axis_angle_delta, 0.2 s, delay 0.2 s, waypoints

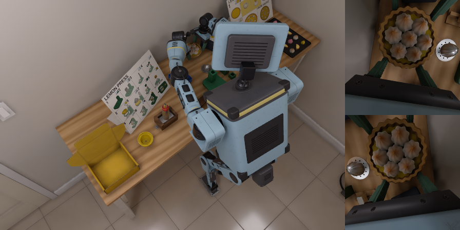R 689 -146 63, -3 21 -98, 99 15 0, 76. L 670 -22 62, 3 -28 -96, -99 -15 1, 76. Base. Camera -366 666 1451, 42 -24 -87, -50 -86 -1

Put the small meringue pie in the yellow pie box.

right position: -3.6 -0.1 8.4; rotation: 0.60 0.75 -0.27 0.2; gripper: 7.5
left position: -3.2 -0.6 8.3; rotation: -0.71 -0.63 0.32 0.9; gripper: 7.5
base: 0.0 0.0 0.0
